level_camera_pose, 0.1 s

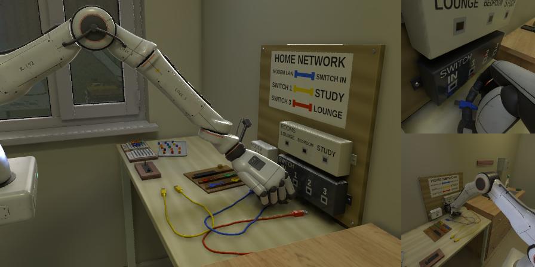R 229 457 927, 32 89 31, 68 1 -73, 1, tips 25 49 154, 26 81 156, 9 63 91, -14 58 81, -31 58 74. Base. Camera 462, 0 26 97, 100 0 0
R557614482532589531568501427001t500500500i500500500m500500500r500500500l500500500 B500500500

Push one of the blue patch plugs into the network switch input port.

R555610481532590530566501425000t501508498i501492497m500501499r500502498
